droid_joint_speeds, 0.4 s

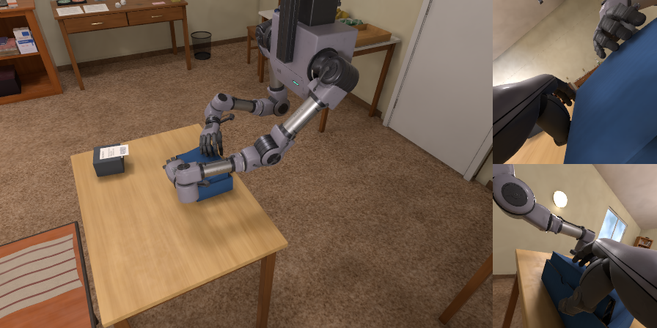R joints -15 -3 126 64 -74 -43, 365 -43 850, 9 66 -75, 58 57 58, 76, tips 15 2 124, 25 92 125, 5 95 125, -15 94 122, -37 91 108. L joints 33 -8 58 68 -88 -86, 538 -40 804, -5 -62 -79, 1 79 -62, 60, tips 15 -9 125, 24 -84 125, 5 -84 125, -14 -85 122, -36 -84 110. Torso joints 422. Base. Camera 763 985 1702, -35 -68 -64, -89 45 2

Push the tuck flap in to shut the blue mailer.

[-0.05, -0.03, -0.13, -0.02, 0.02, -0.46, 0.21, 0.000, 0.000, 0.000, 0.000, 0.000, 0.000, 0.000, 0.000, 0.000, 0.000, 0.000, 0.000, 0.000, 0.000, 0.000, 0.00, 0.00, 0.01, 0.00, 0.00, 0.00, 0.38, 0.000, 0.000, 0.000, 0.000, 0.000, 0.000, 0.000, 0.000, 0.000, 0.000, 0.000, 0.000, 0.000, 0.000, 0.000, 0.000, 0.000, 0.000, 0.000]
